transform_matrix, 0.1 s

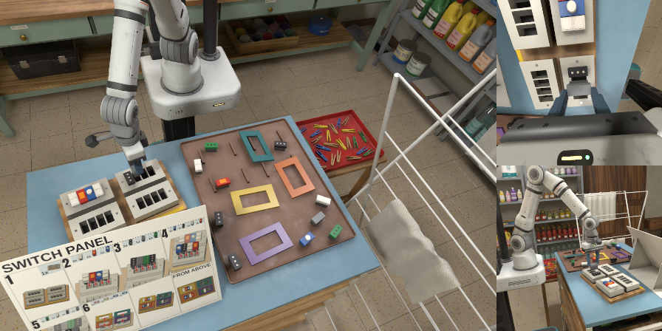R 435 -227 961, 0 0 -100, -98 -18 0, 44. Base. Camera 1052 -190 1779, -51 28 -81, 35 93 10
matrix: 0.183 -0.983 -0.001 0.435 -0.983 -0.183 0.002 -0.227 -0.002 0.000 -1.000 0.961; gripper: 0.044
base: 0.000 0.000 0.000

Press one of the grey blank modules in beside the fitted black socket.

matrix: 0.183 -0.983 0.000 0.435 -0.983 -0.183 0.001 -0.227 -0.001 0.000 -1.000 0.949; gripper: 0.035
